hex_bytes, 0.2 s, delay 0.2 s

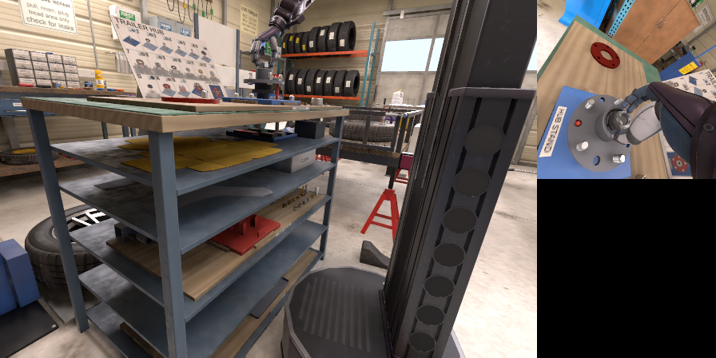R -19 -112 925, 1 100 0, -87 1 -49, 40, tips 13 13 105, 20 65 106, 5 65 105, -8 35 54, -18 33 48. Base. Camera 891, 2 30 95, 100 -5 0

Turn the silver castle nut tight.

7F87FD7F17E87F768282C800800800800800800800800800800800800800800800800800800
